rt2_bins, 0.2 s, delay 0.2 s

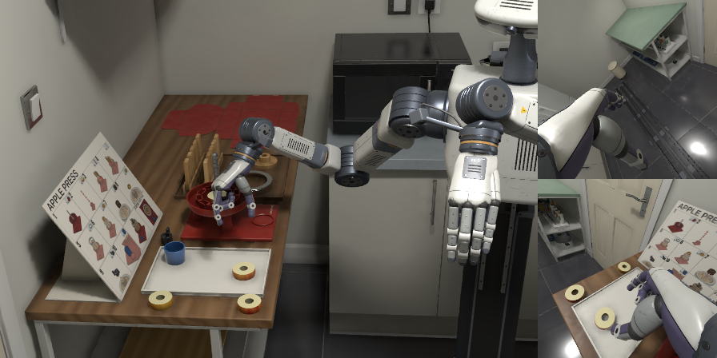R 229 -623 154, 32 27 -91, 67 -75 1, 46, tips 15 5 124, 15 88 125, 6 44 74, -10 41 66, -22 39 59. L 621 -71 417, 0 0 -100, -100 0 0, 96, tips 15 12 123, 21 -106 124, 4 -106 125, -13 -107 122, -28 -104 102. Base. Camera 1675 -29 1059, -84 -29 -46, -31 95 -4

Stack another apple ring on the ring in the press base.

0 132 130 101 128 128 128 133 128 128 128 128 128 128 128 128 128 128 128 128 128 128 128 128 128 128 128 128 128 0 128 128 128 128 128 128 128 128 128 128 128 128 128 128 128 128 128 128
